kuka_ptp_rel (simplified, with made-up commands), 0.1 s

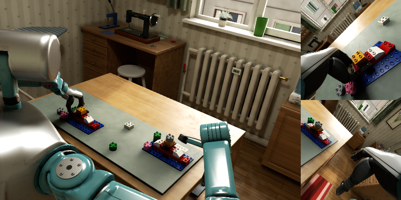R joints 116 87 -92 119 -103 69 -146, 478 -404 163, 0 0 -100, 100 0 0, 96, tips 15 -12 123, 21 106 124, 4 106 125. L joints 76 67 -71 118 50 -68 57, 532 305 50, 1 -1 -100, -100 -4 -1, 25, tips 14 -26 124, 21 -65 125, 4 -66 124. Torso joints 235. Camera -209 -617 750, 73 50 -47, 61 -79 9

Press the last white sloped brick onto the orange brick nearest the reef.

R: PTP_REL {A1 0.04, A2 0.15, A3 0.04, A4 0.14, A5 0.02, A6 0.03, A7 -0.02}
L: PTP_REL {A1 0.35, A2 0.11, A3 0.28, A4 0.25, A5 0.44, A6 -0.46, A7 -0.16}
L: GRIP(10.8)
L: SET_thumb({thumb_x -1.6, thumb_y 15.9, thumb_z 6.1})
L: SET_index({index_x 0.3, index_y -9.8, index_z 3.7})
L: SET_middle({middle_x -0.2, middle_y -3.9, middle_z 1.5})
